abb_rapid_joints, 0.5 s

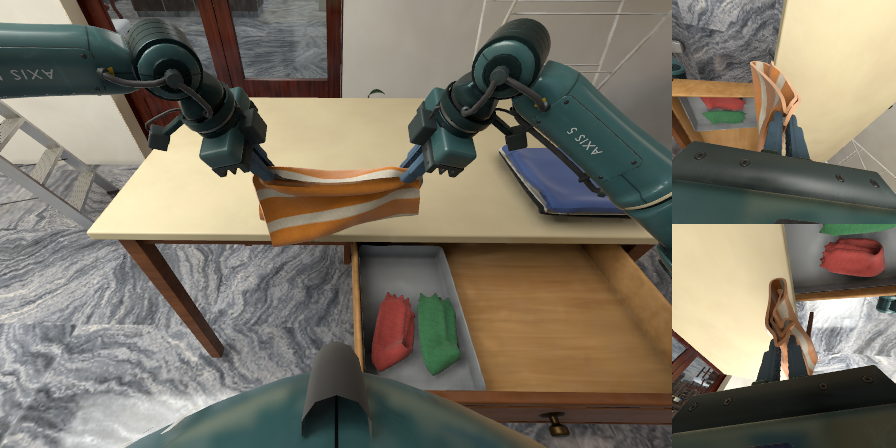R joints 68 36 -51 105 -110 93 -36, 514 -119 347, 32 29 -90, -94 0 -33, 11. L joints 114 42 -111 105 -83 56 -31, 516 117 347, 33 -30 -90, 94 1 34, 7. Torso joints 377. Base. Head 0 46. Camera 110 1 638, 70 0 -72, 0 -100 0
T_ROB_R: MoveAbsJ [67.7,36.2,-51.1,104.7,-109.6,93.3,-35.7], vmax, fine, tool0;
T_ROB_R: g_MoveTo 10.8;
T_ROB_L: MoveAbsJ [113.6,41.8,-111.0,104.9,-83.2,56.2,-30.7], vmax, fine, tool0;
T_ROB_L: g_MoveTo 6.6;
Set_torso [377.4];
Set_base [0.0,0.0,0.0];
Set_head [0.1,45.8];

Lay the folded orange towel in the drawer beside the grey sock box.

T_ROB_R: MoveAbsJ [67.6,36.5,-51.0,105.0,-109.7,93.1,-35.7], vmax, fine, tool0;
T_ROB_R: g_MoveTo 6.3;
T_ROB_L: MoveAbsJ [113.7,41.6,-111.0,105.0,-83.4,56.2,-30.5], vmax, fine, tool0;
T_ROB_L: g_MoveTo 4.4;
Set_base [-10.3,-46.6,0.1];
Set_head [0.2,45.8];
